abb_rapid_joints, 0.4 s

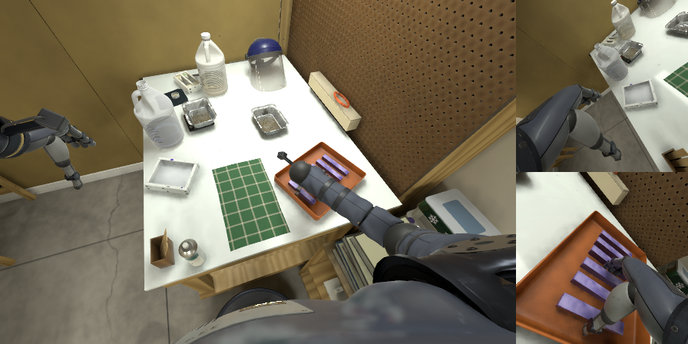R joints 15 30 -36 88 -4 -88 97, 495 -328 884, 0 0 -100, 42 -91 0, 96, tips 15 -16 121, 21 110 122, 4 110 124, -12 111 119, -28 108 99. L joints 41 54 -22 126 51 -98 41, 492 281 1238, 0 0 -100, -100 0 0, 96, tips 15 12 123, 21 -106 124, 4 -106 125, -12 -107 122, -28 -104 102. Torso joints 901. Base. Head -15 55. Camera 120 -19 1601, 55 -15 -82, -26 -97 0
T_ROB_R: MoveAbsJ [15.5,29.9,-35.6,87.9,-3.7,-88.2,96.8], vmax, fine, tool0;
T_ROB_R: g_MoveTo 96.0;
T_ROB_R: Set_thumb [14.7,-16.0,121.3];
T_ROB_R: Set_index [20.9,109.5,121.7];
T_ROB_R: Set_middle [4.0,110.2,123.6];
T_ROB_R: Set_ring [-12.3,110.8,119.4];
T_ROB_R: Set_little [-28.2,108.5,99.2];
T_ROB_L: MoveAbsJ [40.7,54.2,-22.0,126.0,51.5,-98.3,41.4], vmax, fine, tool0;
T_ROB_L: g_MoveTo 96.0;
T_ROB_L: Set_thumb [15.1,12.0,123.1];
T_ROB_L: Set_index [21.1,-105.7,124.2];
T_ROB_L: Set_middle [4.0,-106.2,125.3];
T_ROB_L: Set_ring [-12.5,-106.9,121.5];
T_ROB_L: Set_little [-28.1,-104.4,102.2];
Set_torso [900.6];
Set_base [0.0,0.0,0.0];
Set_head [-15.0,55.0];

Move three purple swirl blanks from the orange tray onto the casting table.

T_ROB_R: MoveAbsJ [15.5,29.6,-35.9,87.0,-4.3,-87.8,97.0], vmax, fine, tool0;
T_ROB_R: Set_thumb [14.9,-16.1,121.3];
T_ROB_R: Set_index [20.8,110.3,122.4];
T_ROB_R: Set_middle [4.0,110.4,123.6];
T_ROB_R: Set_ring [-12.4,110.4,119.4];
Set_base [-0.2,0.0,0.0];
